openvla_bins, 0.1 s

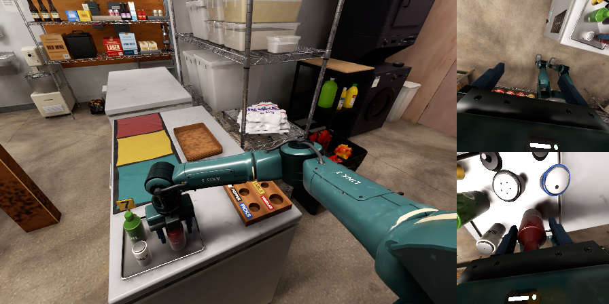R -146 229 553, 0 81 58, 91 -24 33, 63. L -408 144 182, 0 81 59, 91 -25 33, 110. Base. Head -24 36. Camera 1407, 0 -81 -58

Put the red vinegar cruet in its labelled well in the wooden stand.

128 128 128 128 128 128 130 128 128 128 128 128 128 255 128 128 128 128 128
